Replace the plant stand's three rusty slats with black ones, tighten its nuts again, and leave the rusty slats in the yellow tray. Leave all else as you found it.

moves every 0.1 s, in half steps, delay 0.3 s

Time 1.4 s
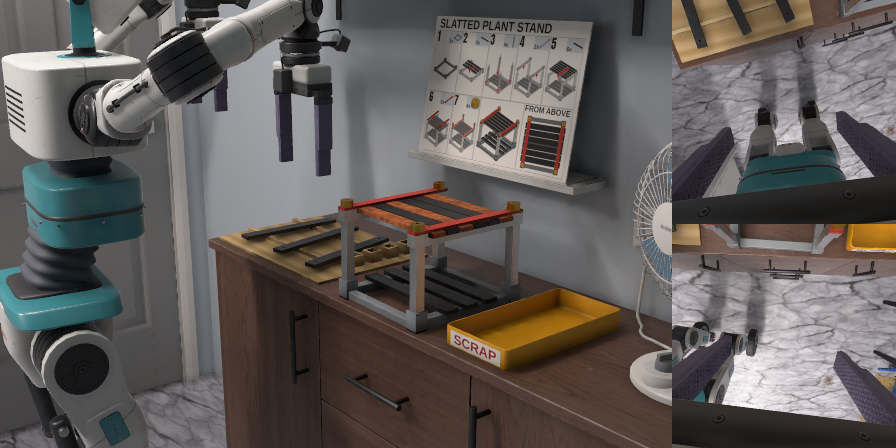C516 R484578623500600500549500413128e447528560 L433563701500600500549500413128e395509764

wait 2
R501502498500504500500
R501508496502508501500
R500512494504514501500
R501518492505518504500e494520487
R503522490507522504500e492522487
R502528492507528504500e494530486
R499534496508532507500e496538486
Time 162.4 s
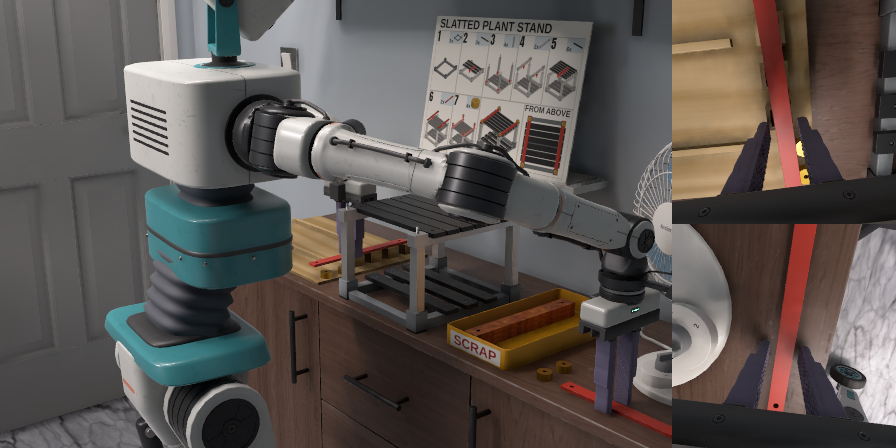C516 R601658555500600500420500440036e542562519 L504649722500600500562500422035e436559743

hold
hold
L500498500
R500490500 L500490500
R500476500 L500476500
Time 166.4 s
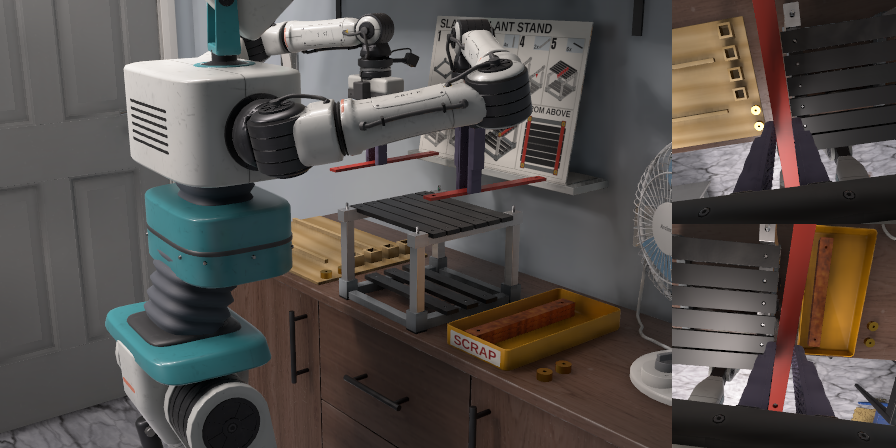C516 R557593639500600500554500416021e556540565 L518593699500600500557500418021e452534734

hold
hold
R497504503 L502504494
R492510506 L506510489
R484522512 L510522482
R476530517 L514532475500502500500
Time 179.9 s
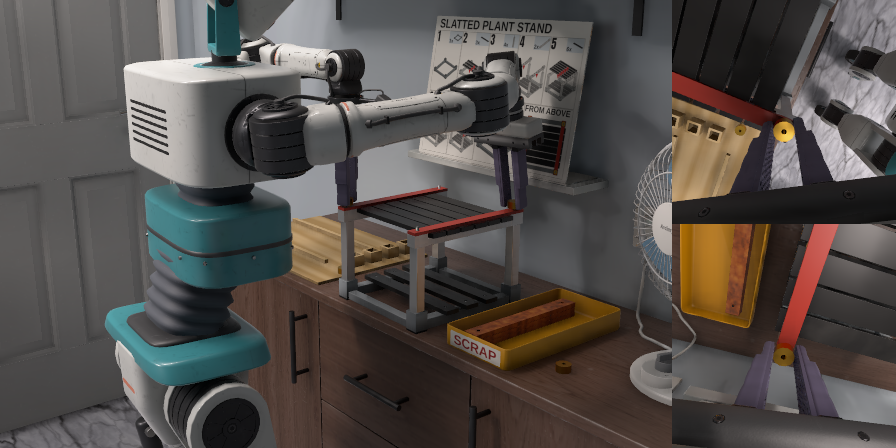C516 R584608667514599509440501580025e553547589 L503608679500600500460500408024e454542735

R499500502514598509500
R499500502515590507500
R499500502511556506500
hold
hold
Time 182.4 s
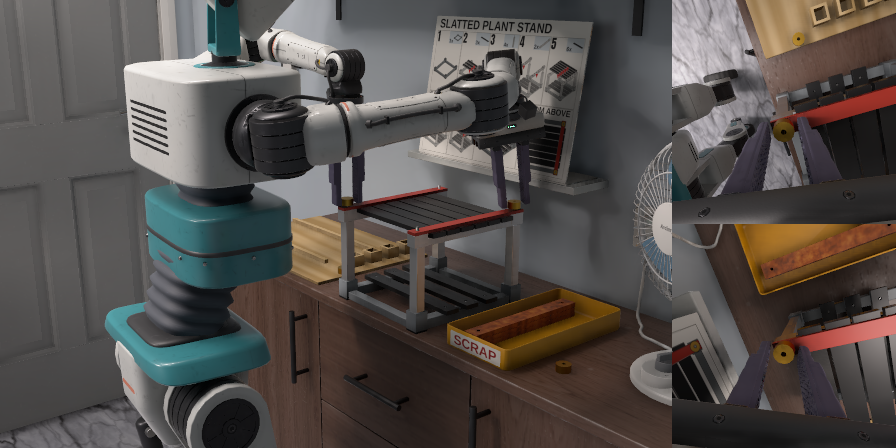C516 R584608667514599509402515485034e553547589 L503608679500600500590500544034e452532734

R500500500488406492500 L498500499500398500500e496480494
R500500500488406490500 L501500498501398498500
R500500500488412490489 L500500500501404498489
R500500500491442495500 L500500500500438500500
R500500500496482499500 L500500500500480500500
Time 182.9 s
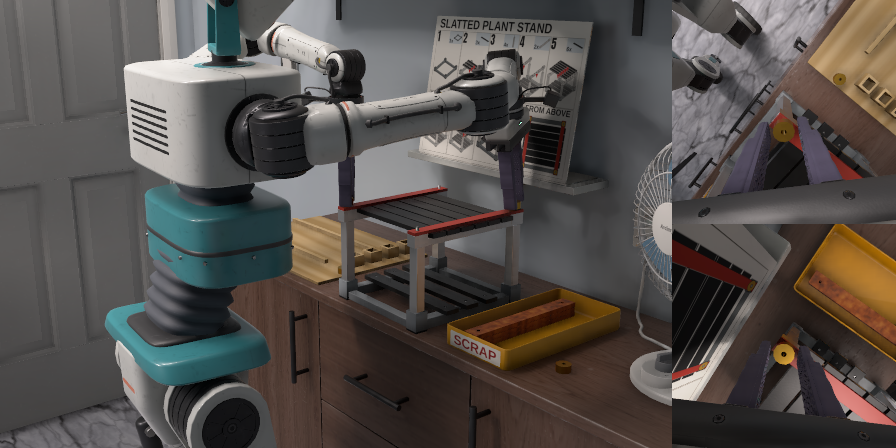C516 R584608667513599509462514408034e553547589 L503609679500600500504500600034e452528732

R500500500505532504500 L500500500500536500500
R500500500510574507500 L500500500500580500500e501512504
R500500500512592508500 L500500500500598500500
R499500502514594509500 L500500500500602500500
R499500502514594509500 L500500500500604500500
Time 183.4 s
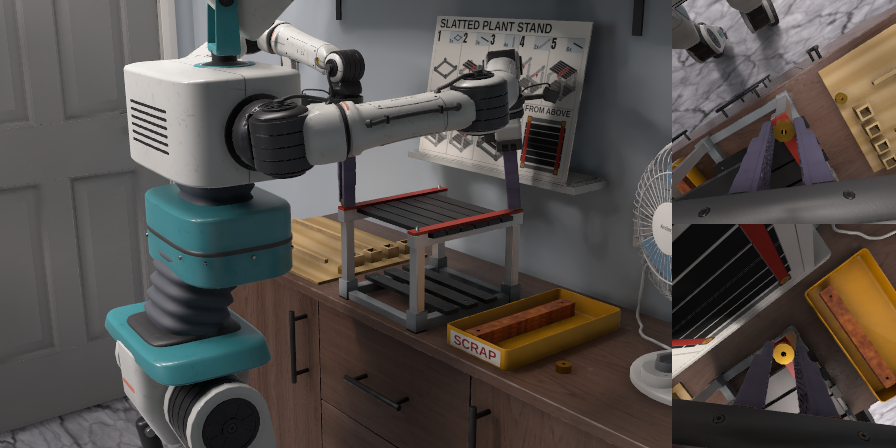C516 R584608667513599509477512403026e553547589 L503609679500600500487500599025e452527732

R502500501514596509500 L500500500500604500500e501512504
R502500501515596507500 L500500500500602500500
R500500500515594507500 L500500500500602500500
R500500500512594508500 L500500500500602500500
R500500500512594510500e500494500 L500500500500602500500e501514503
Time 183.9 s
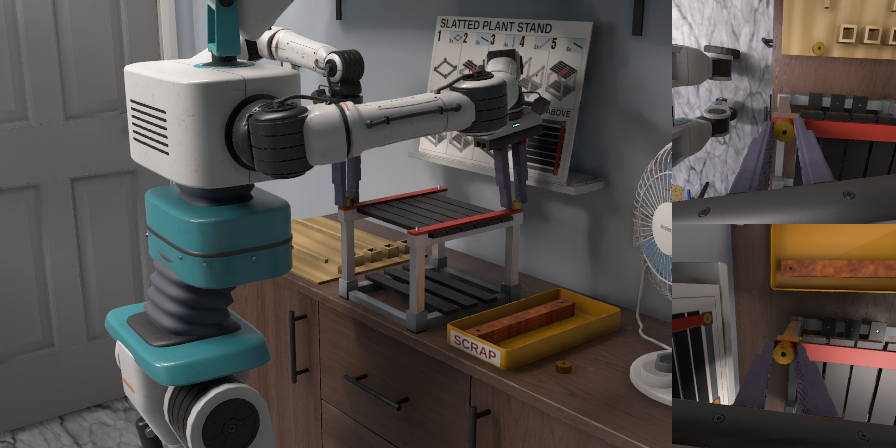C516 R584608667513599509414516452026e553547590 L503609679500600500568500573025e452531733

R500502500514594509500 L500500500500602500500
R501502498514596509500 L500500500500602500500
R501502498512596508500 L500500500500602500500e502508501
R500502500512594508500 L500500500500602500500
R500500500514594509500 L500500500500604500500
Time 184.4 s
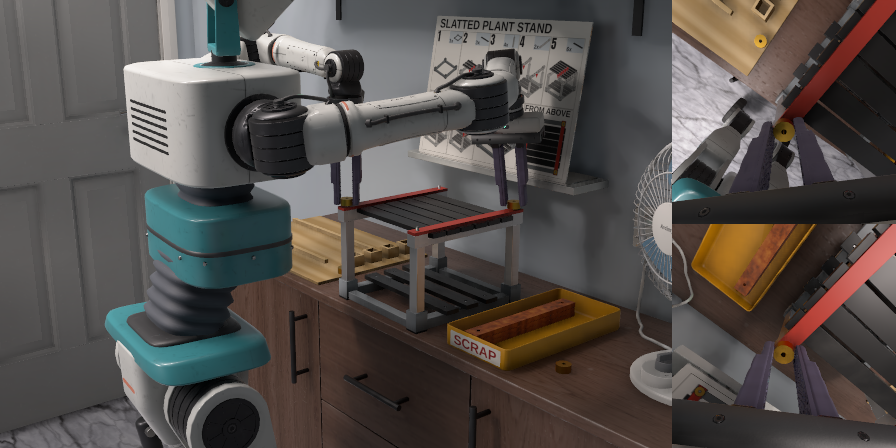C516 R584607667514599510413507548025e553547589 L503609679500600500597500475025e452536735

R500500500513594511500 L500500500500604500500
R500500500513594511500 L500500500500602500500
R499500502514596509500 L500500500500602500500e502508501
R499500502512596508500 L501500498500602500500
R499500502512588508509 L501500498500596500509
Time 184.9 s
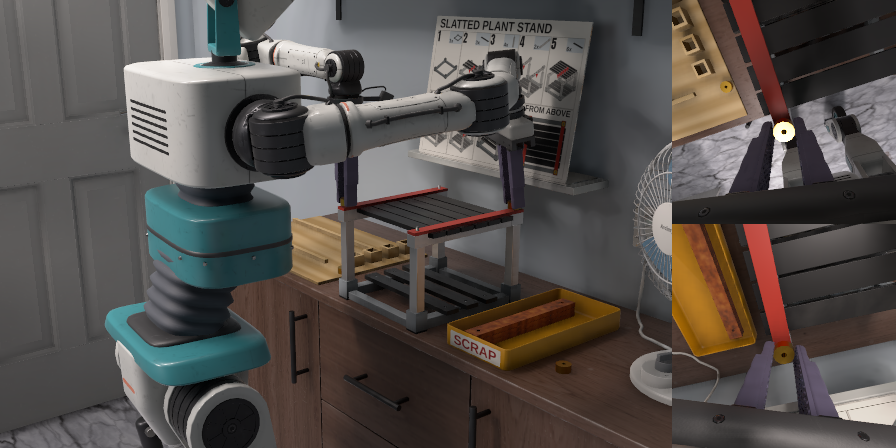C516 R584608667513599509484493598025e553547589 L503609679500600500533500406025e453539735

R500500500509558505500 L500500500500562500500
R500500500504518501500 L500500500500520500500
R502500501497468497500 L500500500500466500500
R502500501492426493500 L500500500500420500500e499486497
R500502500488408492500 L500500500500400500500
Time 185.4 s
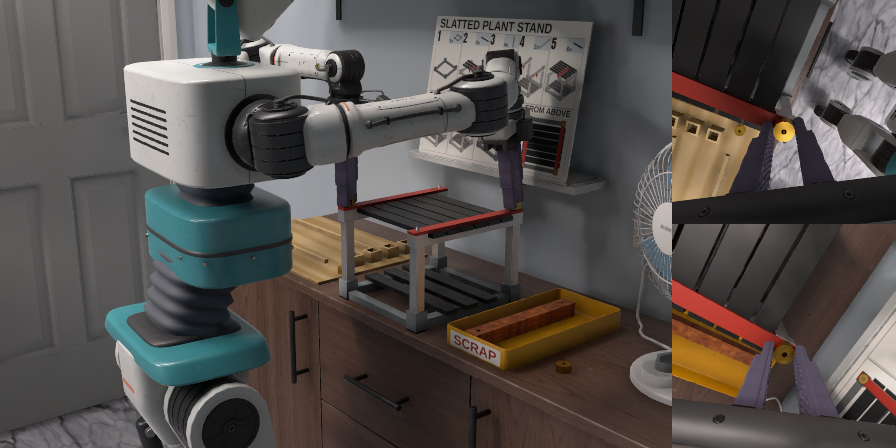C516 R584608667514599509552485584026e553547589 L503609679500600500459500409025e454542736

R500502500486406491500 L500498500500398500500
R500500500488406490500 L500500500500398500500
R500498500488404490500 L500500500500396500500e496484499
R500498500488404492500 L500500500500396500500
R500500500486406491500 L500500500500398500500
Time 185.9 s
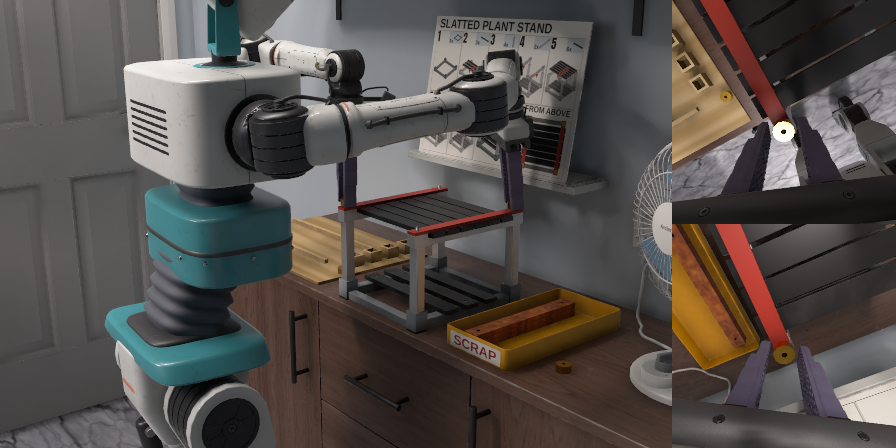C516 R584608667513599509482493598035e553548590 L503609679500600500535500406034e453540735

R500500500487406489500 L500500500500398500500e499484496
R500500500488406492500 L500500500500398500500
R500500500488406492500 L500500500500398500500
R500500500488406492500 L500500500500398500500
R500500500486406491500 L500500500500398500500e497482497
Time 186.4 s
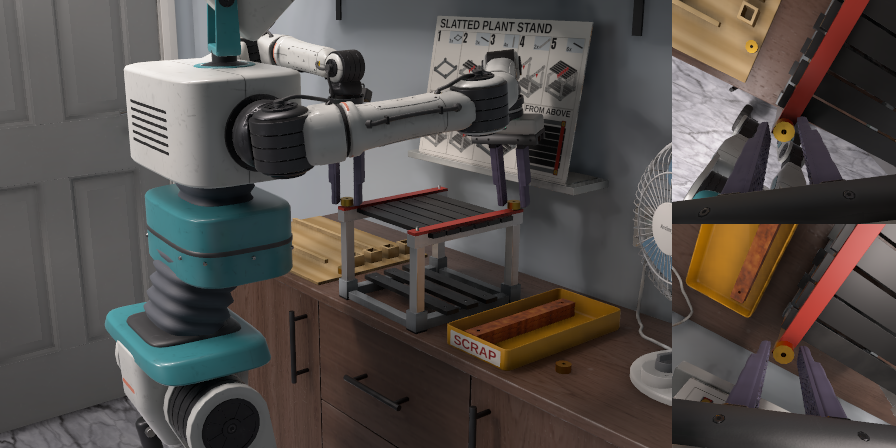C516 R584608667514599509412508546035e553547589 L503609679500600500597500477034e453536734

R500500500486406491500 L500500500500398500500
R500500500488404490500 L500498500501398498500
R500500500488404492500 L500500500501398498500e496482494
R500500500486406491500 L500500500500398500500
R500500500486406491500 L500500500500398500500
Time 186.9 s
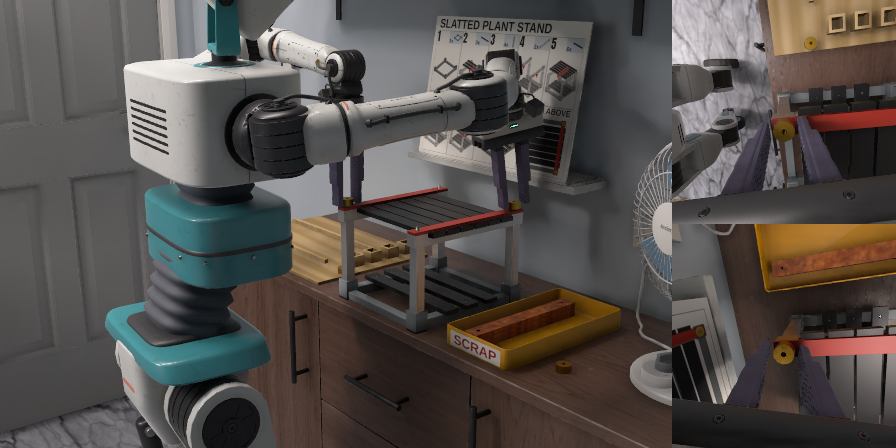C516 R584608667514599509411516458035e553547589 L503609679499600500573500568034e453532733

R500500500488406492500 L500500500500398500500
R500500500488412492489 L500500500500404500489e498480493
R500500500492442493500 L500500500500438500500
R500500500497474497500 L500500500500474500500
L500500500500492500500
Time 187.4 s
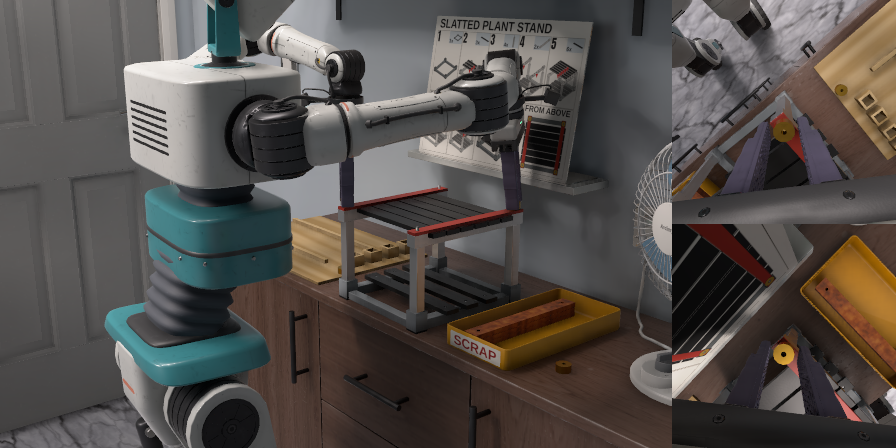C516 R584608667513599509471513405035e553547589 L503609679500600500494500600034e452528732

hold
hold
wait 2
R500500500505540504500 L500500500500544500500
R500500500512580508500 L500500500500586500500
R499500502514594509500 L500500500500600500500e499516508
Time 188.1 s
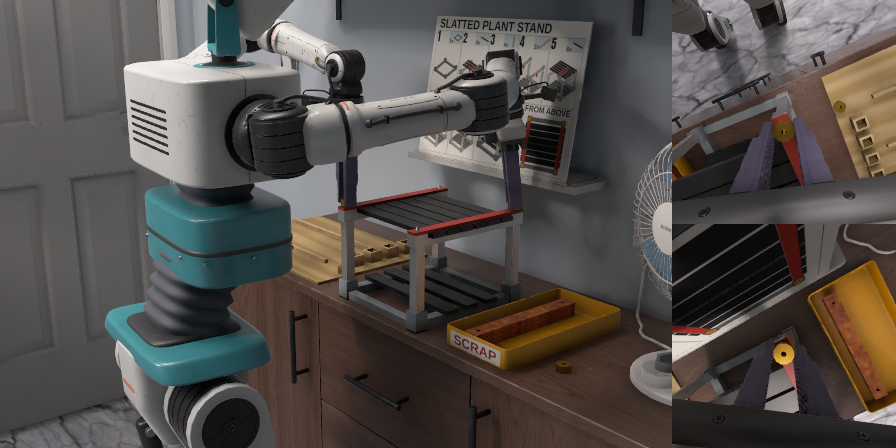C516 R584608667514599509498510400026e553547589 L503609679500600500465500594025e452526731

R499500502514594509497 L500500500500602500500
R500502500514594509500 L500500500500604500500
R502502501514594509500 L500500500498602499500e501514504
R502502501512594508500 L500500500500602500500
R500502500512596508500 L500500500500604500500
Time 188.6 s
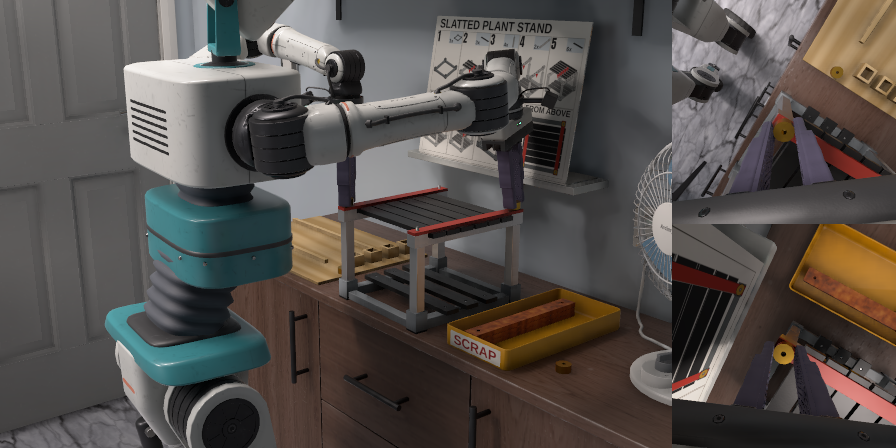C516 R584608667513599509437516424026e553547589 L503609679500600501535500594025e452530733

R500502500514596509500 L500500500499602502500
R500502500514594509500 L500500500499602502500
R500502500512594508500 L501500498500602500500e501510503
R500502500512594508500e499494497 L500500500500602500500
R500500500514594509500 L500500500500602500500
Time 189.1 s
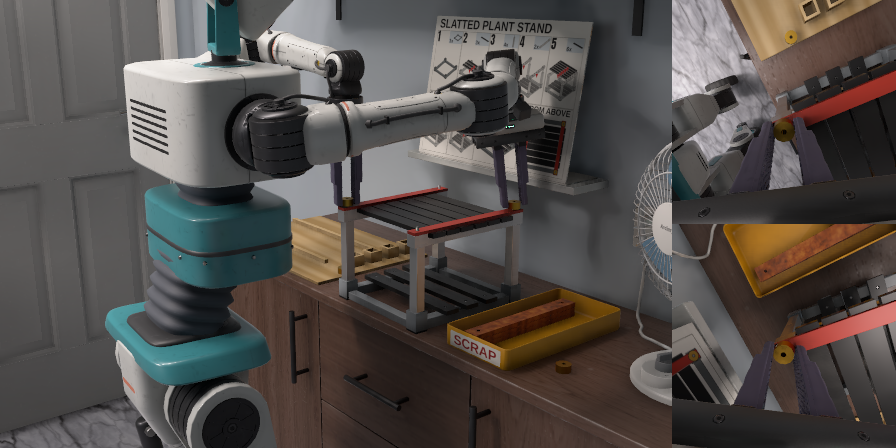C516 R584608667514599509401513505026e553547589 L503609679500600500597500523025e453534734

R501500498513596511500 L500500500500602500500
R500500500513596511500 L500500500500602500500
R499500502512594508500 L500500500500604500500e502508501
R499498502512594508500 L500500500500604500500
R500498500514594509500 L500500500500602500500
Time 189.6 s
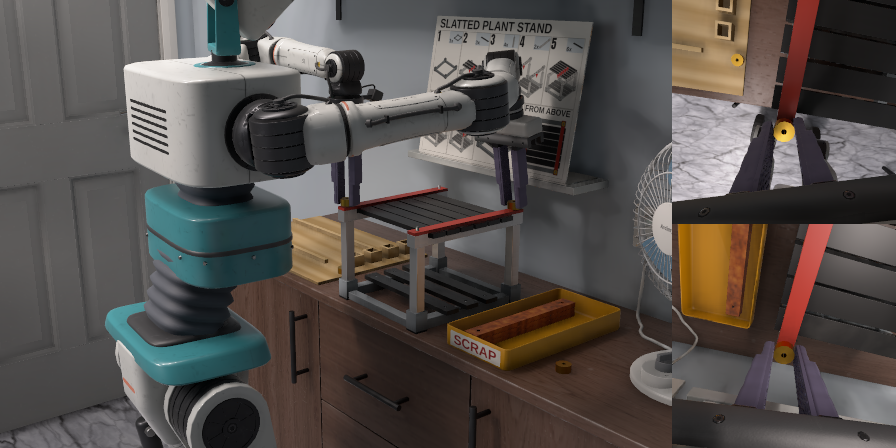C516 R584608667513599509443500582025e553547589 L503609679500600500574500432025e453538735

R500498500514594509500 L500500500500602500500
R500500500514588509509 L501500498500596500509e502508501
R499500502509558505500 L500500500500562500500
R500500500504520501500 L500500500500520500500
R500500500497468497500 L500500500500464500500
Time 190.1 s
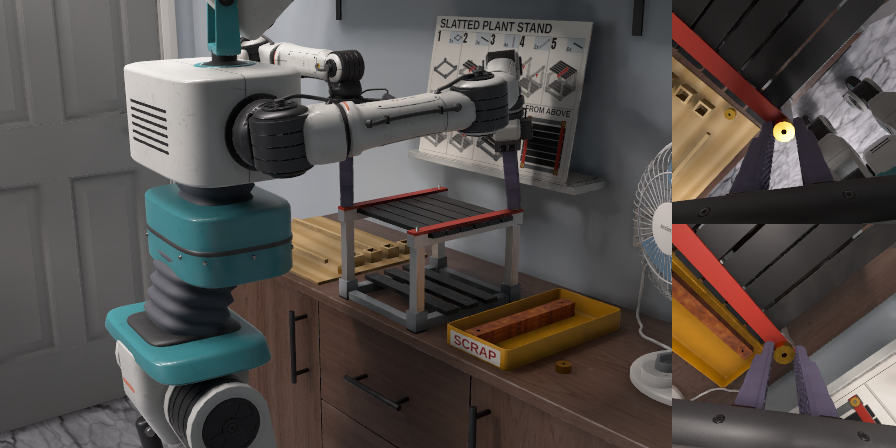C516 R584608667514599509520488597026e553547589 L503609679500600500495500400025e453542736

R500500500490426493500 L500500500500420500500
R500500500488408492500 L500500500500402500500e499486497
R500500500488406492500 L500500500500398500500
R502500501488406490500 L501500498500396500500
R500500500488406490500 L500500500500396500500e499486497
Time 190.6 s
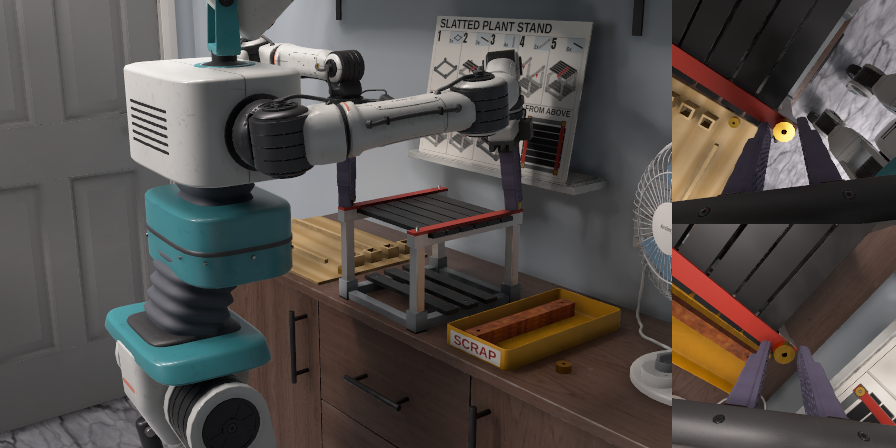C516 R584608667514599509527487595035e553547589 L503609679500600500487500401034e453542736

R500500500486406491500 L500500500500398500500
R500500500486404491500 L500500500498398499500
R500500500488404492500 L500500500498398499500e494484498
R500500500488406492500 L500498500500398500500
R500500500488406490500 L500500500500398500500
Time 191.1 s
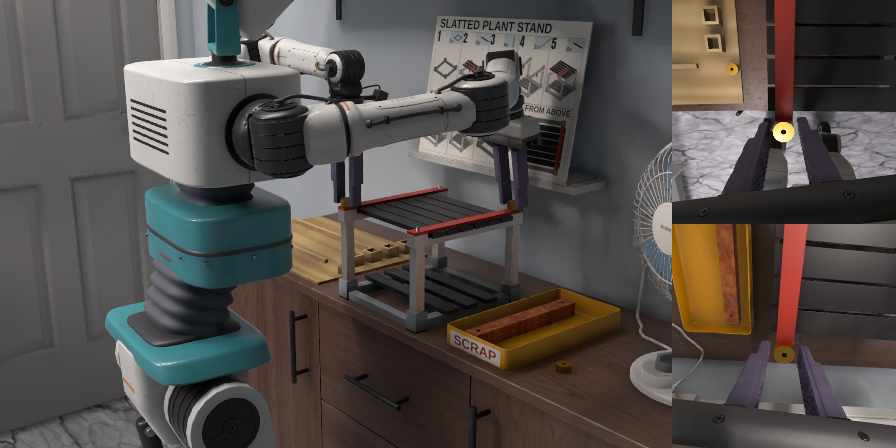C516 R584608667514599510449499586035e553547589 L503609679500600501569500427034e453538735

R500500500487406489500 L500500500500398500500
R500500500486406491500 L498500499500398500500
R500500500488406492500 L500500500500398500500e497480495
R500500500488406492500 L500500500500398500500
R500500500486406491500 L500500500500398500500
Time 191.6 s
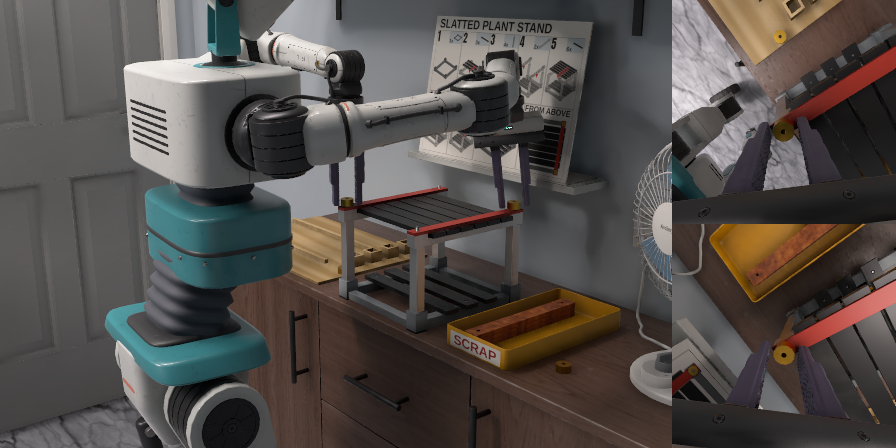C516 R584608667514599509401514503035e553547589 L503609679500600500597500526034e453534734

R500500500486404491500 L500500500500398500500
R500500500488404492500 L500500500500398500500e496480494
R500500500488406492500 L500500500500398500500
R500500500488412490489 L500500500500404500489
R500500500492442493500 L500500500500438500500
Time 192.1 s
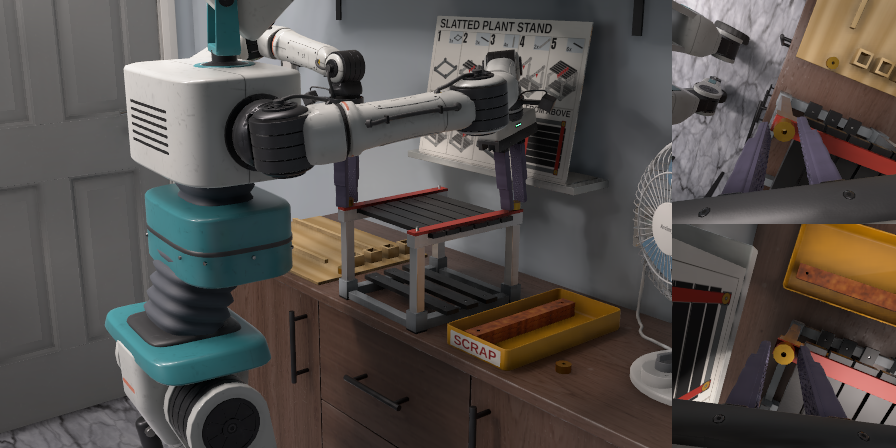C516 R584608667513599509439516422035e553547589 L503609679500600500533500594034e452530733

R500500500496482499500 L500500500500480500500
R500500500505532504500 L500500500500536500500
R500500500510574507500 L500500500500580500500e501510504
R500500500512592508500 L500500500500598500500
R500500500514596509500 L500500500500602500500
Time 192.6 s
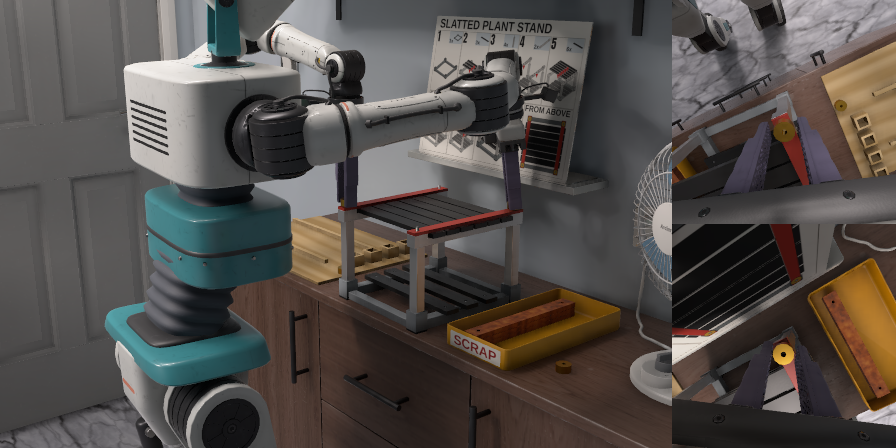C516 R584608667514599509496510401029e553547589 L503609679500600500468500595034e452527732

R499500502514594509497 L500500500500604500500
R500500500514594509500 L500500500500602500500e501512504
R500500500514594509500 L500500500500602500500
R502500501514596509500 L500500500500602500500
R502500501512596508500e498492499 L500500500500602500500
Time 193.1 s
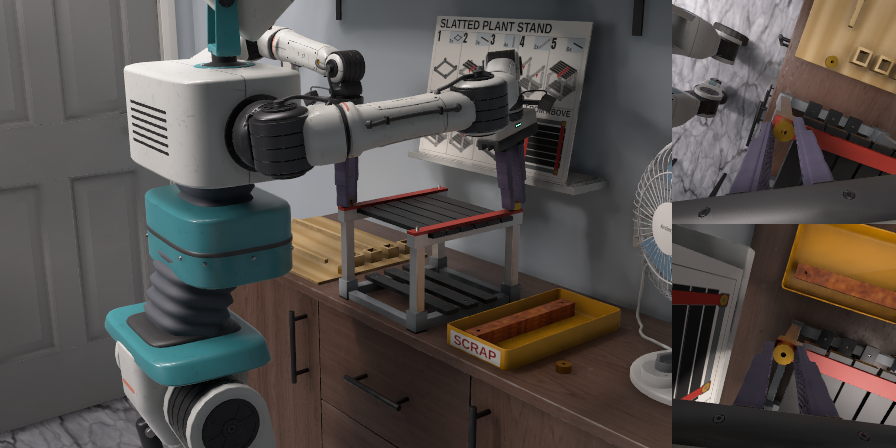C516 R584608667513599509424516437026e553547589 L503609679500600500553500585025e452531733

R500500500512594508500 L500500500500602500500
R500500500514594509500 L500500500500602500500e501510503
R500502500514594509500 L500500500500602500500
R500502500512596508500 L500500500499604502500
R500502500512596508500 L500500500499604502500
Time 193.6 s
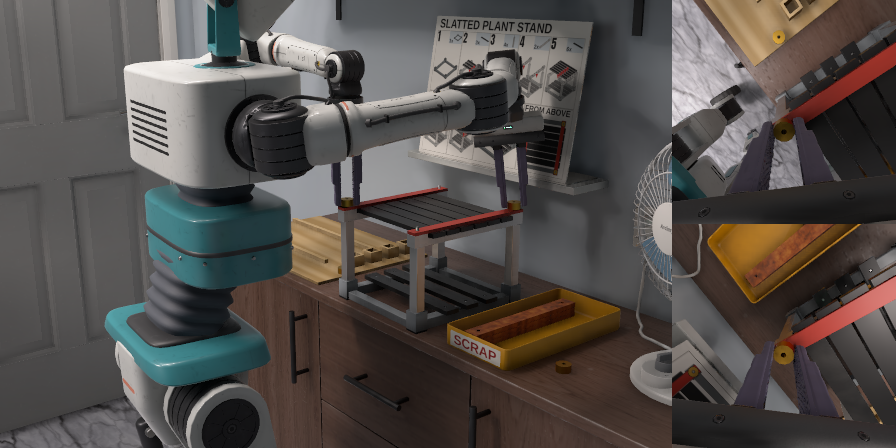C516 R584608667513599509403511523025e553547589 L503609679500600500600500504025e453535734

R502500501512594508500 L500500500500602500500e502508501
R502500501514594509500 L500500500500602500500
R500500500514594509500 L501500498500602500500
R500500500514594509500 L500500500500602500500
R500500500514596509500 L500500500500602500500e502508501
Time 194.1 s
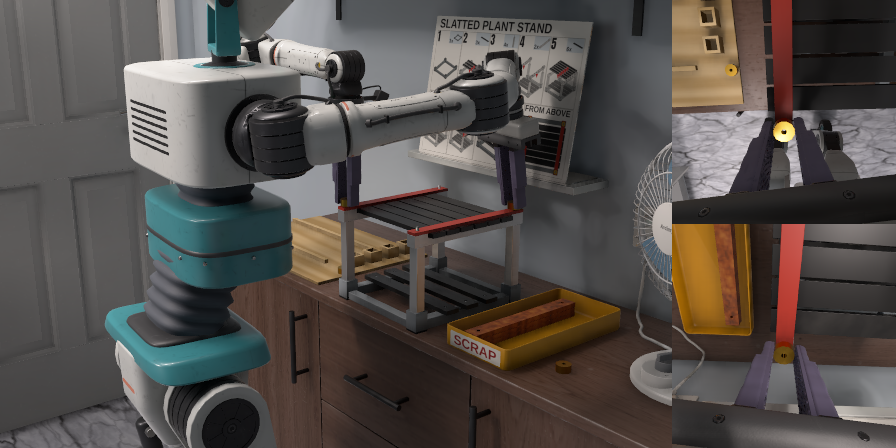C516 R584608667514599509458498591025e553547589 L503609679500600500559500419025e453539735

R500500500512590508509 L500500500500596500509
R500500500508558507500 L500500500500564500500
R499500502505524504500 L500500500500528500500
R500500500502508501500
hold
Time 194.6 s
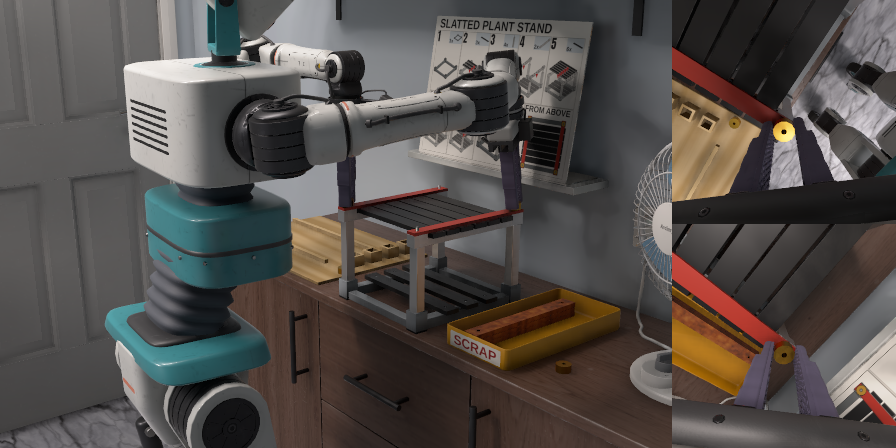C516 R584608667514599509537486592026e553547589 L503609679500600500476500403025e454542736

R500500500
hold
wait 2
R500500500495460496500 L500500500500456500500
R500500500490418493500 L500500500500414500500e499488497
R500500500488406492500 L500500500500400500500
